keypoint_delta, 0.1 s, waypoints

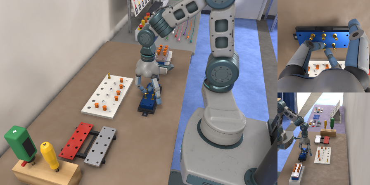R 36 594 761, 0 100 0, -87 0 -49, 6, tips 0 -11 158, 97 0 156, 0 14 158, -98 0 155. Base. Camera 654, 0 63 78, 100 1 0

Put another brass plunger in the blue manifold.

R500500500511500506489500494t500490499i508500496m500508499r492500496 B500500500
